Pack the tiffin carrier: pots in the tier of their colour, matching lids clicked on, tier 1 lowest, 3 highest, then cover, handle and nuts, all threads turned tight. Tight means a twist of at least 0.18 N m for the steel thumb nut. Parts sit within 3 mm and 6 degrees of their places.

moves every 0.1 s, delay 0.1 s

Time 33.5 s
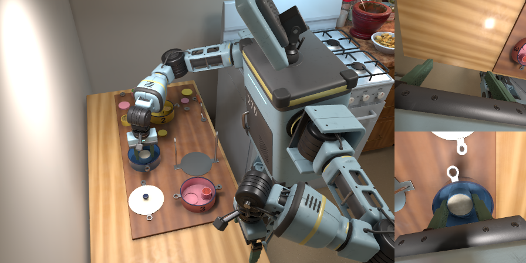C543 R447761485500600500403500475049e479694554 L534709366500600500476500597110e605671341

R501513500
R500506500
hold
hold
hold
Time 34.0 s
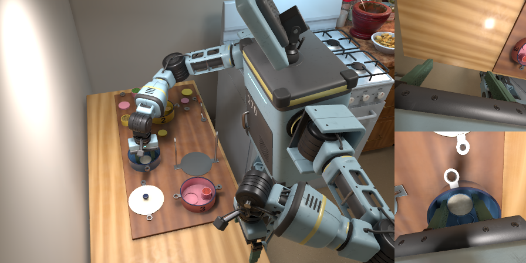C543 R448766485500600500403500475049e479696554 L534709366500600500476500597110e605671341

R500501500500500500510
R500501500500500500509
hold
hold
R500493501
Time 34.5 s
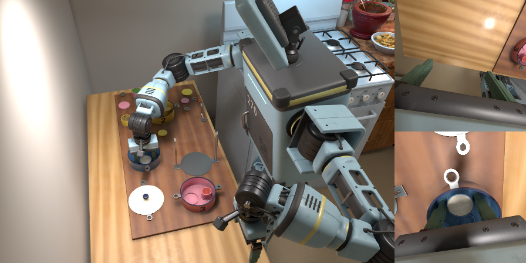C543 R448766485500600500403500475058e479696554 L534709366500600500476500597110e605671341

R500482501e497488504
R495475512500498500510
R486476532500495500500
R479483547500488500500
R476493555500479500500
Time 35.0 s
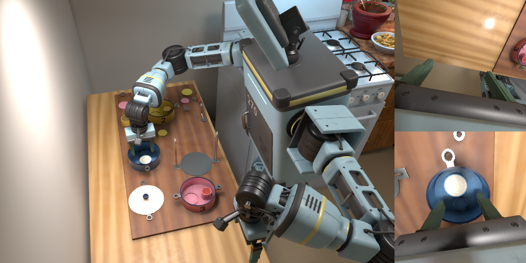C543 R442756497499600500406500466068e479689564 L534709366500600500476500597110e605671341

R475499557500472500500
R475501557500470500500e509492530
R475501557501469500500e509492526
R475500558501468500500e509494522
R475501557500471500500e509496518
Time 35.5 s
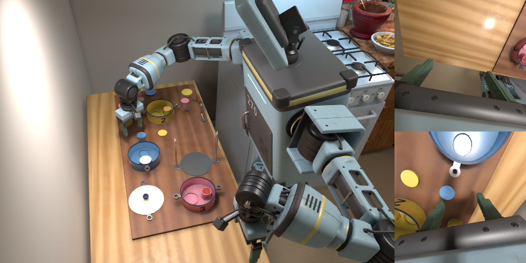C543 R427755532500600500443500418068e484686580 L534709366500600500476500597110e605671341

R475500556500477501500
R479501547501484501500
R485501535501491500500
R491500521
R496500508
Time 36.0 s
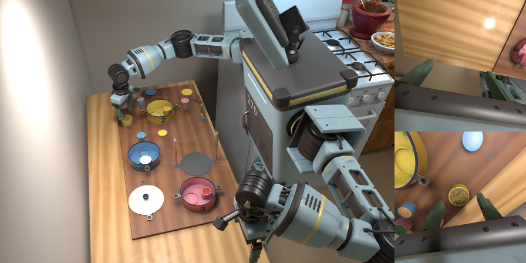C543 R418756551500600500461500408068e486686584 L534709366500600500476500597110e605671341

hold
hold
hold
R502508499
R503516497
